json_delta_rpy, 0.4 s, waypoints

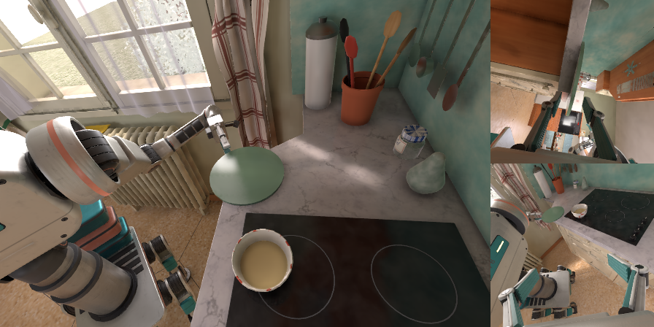R 436 -60 284, -15 74 -66, 99 11 -10, 144. L 43 644 -2, 96 -28 -1, 1 0 100, 50. Camera 636 416 556, -63 30 -71, 58 80 -17

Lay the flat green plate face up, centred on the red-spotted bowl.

{"right": {"position": {"x": 0.0, "y": 0.0, "z": 0.1}}, "left": {"position": {"x": 38.3, "y": -11.3, "z": 0.0}, "rotation": {"roll": -0.3, "pitch": -0.4, "yaw": 0.0}, "grip": 0.07}}
